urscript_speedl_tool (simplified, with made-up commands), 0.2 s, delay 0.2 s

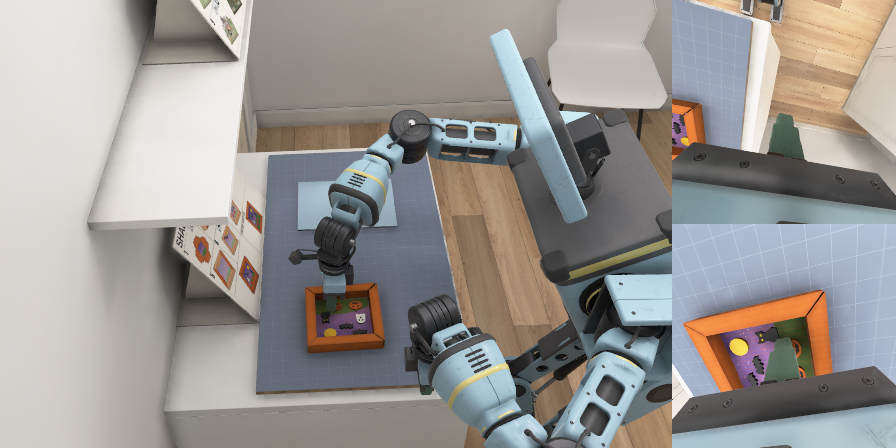R -42 1244 1015, -7 99 -8, -7 8 99, 0. L 142 1145 730, 0 100 0, 4 0 -100, 0. Base. Camera 1279, -2 70 72, 100 2 0

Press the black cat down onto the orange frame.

right: speedl(in_tool([0.008, -0.015, 0.040, 0.00, 0.00, 0.00]), a=5)
right: rq_move(255)
left: speedl(in_tool([0.000, 0.000, 0.000, 0.00, 0.00, 0.00]), a=5)
left: rq_move(255)
set_base([0.000, 0.000, 0.00])
